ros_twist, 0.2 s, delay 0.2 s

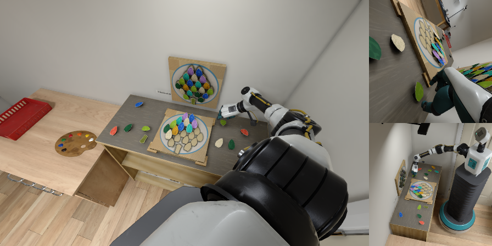R 340 -611 44, 32 -19 -93, 56 83 3, 29, tips 15 16 124, 15 77 125, 6 43 74, -10 40 66, -21 39 59. Base. Head -40 52. Camera 48 -56 746, 47 -39 -79, -64 -77 0

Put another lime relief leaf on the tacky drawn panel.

twist: {linear: {x: -0.016, y: -0.004, z: -0.049}, angular: {x: -0.03, y: 0.02, z: -0.04}}
gripper: {position: 0.029}
thumb: {thumb_x: 0.000, thumb_y: 0.000, thumb_z: 0.000}
index: {index_x: 0.000, index_y: 0.000, index_z: 0.000}
middle: {middle_x: 0.000, middle_y: 0.000, middle_z: 0.000}
ring: {ring_x: 0.000, ring_y: 0.000, ring_z: 0.000}
little: {little_x: 0.000, little_y: 0.000, little_z: 0.000}
cmd_vel: {linear: {x: 0.000, y: 0.000}, angular: {z: 0.00}}
head: {pan: 0.00, tilt: 0.00}
